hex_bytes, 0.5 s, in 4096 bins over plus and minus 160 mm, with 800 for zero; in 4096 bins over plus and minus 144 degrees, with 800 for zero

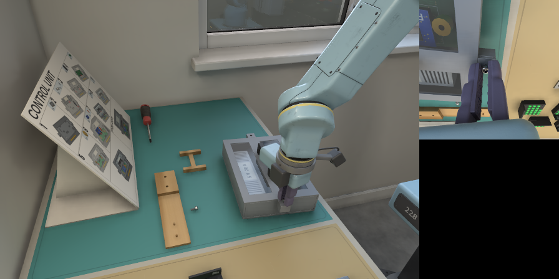R 159 426 414, 1 100 0, 48 0 -88, 8. Base. Camera 495, 0 57 82, 100 -1 0

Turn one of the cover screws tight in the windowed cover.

7E57F680D7FF7FE9A8FFF800800800
